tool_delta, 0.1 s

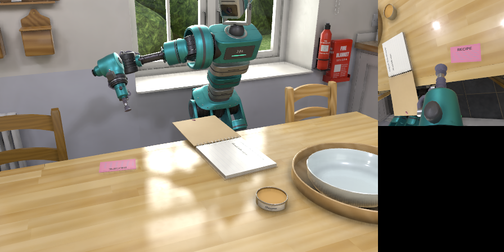R -223 417 1154, 33 78 -53, -94 18 -30, 40. Camera 606, -1 38 92, 100 2 0

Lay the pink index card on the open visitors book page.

R487504518500500500500
